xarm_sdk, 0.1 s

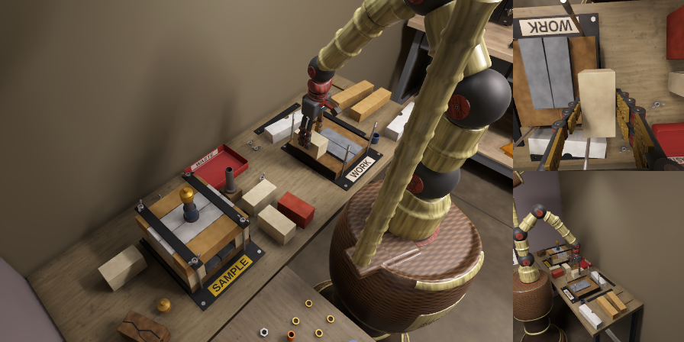R 453 71 130, 0 1 -100, -38 93 1, 56. Base. Camera -327 612 981, 62 -26 -74, -39 -92 0
arm.set_servo_cartesian([453.1, 70.6, 130.2, 179.6, -0.1, -157.8])
arm.set_gripper_position(361)
base.move(0.0, 0.0, 0.0)

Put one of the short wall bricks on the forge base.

arm.set_servo_cartesian([482.7, 60.4, 129.4, 180.0, 0.1, -157.5])
arm.set_gripper_position(286)
